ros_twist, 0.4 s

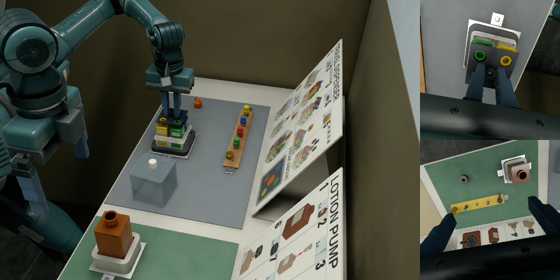R 371 -189 318, 0 0 -100, 0 100 0, 110. L 375 294 110, 0 0 -100, -100 0 0, 17. Base. Camera 681 -582 743, -18 76 -62, 97 23 1

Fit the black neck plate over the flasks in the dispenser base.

right_twist: {linear: {x: 0.000, y: 0.000, z: 0.000}, angular: {x: 0.00, y: 0.00, z: 0.00}}
right_gripper: {position: 0.110}
left_twist: {linear: {x: -0.001, y: 0.000, z: -0.024}, angular: {x: 0.00, y: 0.00, z: 0.00}}
left_gripper: {position: 0.009}
cmd_vel: {linear: {x: 0.000, y: 0.000}, angular: {z: 0.000}}
